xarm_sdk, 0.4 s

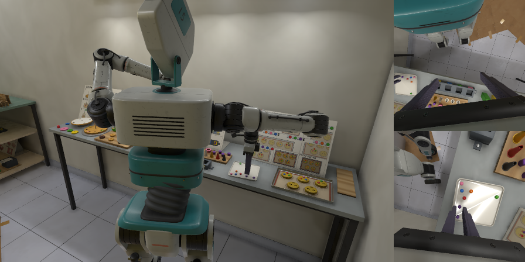R 319 -348 43, 1 0 -100, 97 -23 0, 19. L 300 41 244, 0 0 -100, 0 100 0, 128. Base. Camera -758 -194 688, 92 9 -38, 10 -99 1
right.set_servo_cartesian([318.6, -347.9, 42.5, 179.8, -0.2, 76.8])
right.set_gripper_position(123)
left.set_servo_cartesian([300.1, 40.9, 244.1, -180.0, 0.0, -180.0])
left.set_gripper_position(850)
base.move(0.0, 0.0, 0.0)

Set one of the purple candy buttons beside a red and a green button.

right.set_servo_cartesian([319.0, -348.1, 29.2, 179.7, -0.2, 76.8])
